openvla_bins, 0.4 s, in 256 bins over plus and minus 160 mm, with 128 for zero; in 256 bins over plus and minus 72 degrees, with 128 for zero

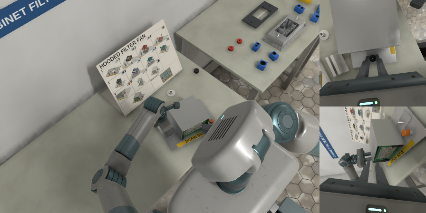R 198 99 1293, -96 -9 28, 14 70 70, 21. L 38 110 1393, 23 42 88, 47 74 -47, 23. Camera 1273, -1 -53 -85

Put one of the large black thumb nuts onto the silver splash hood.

128 128 128 128 128 128 42 128 128 128 128 128 128 76
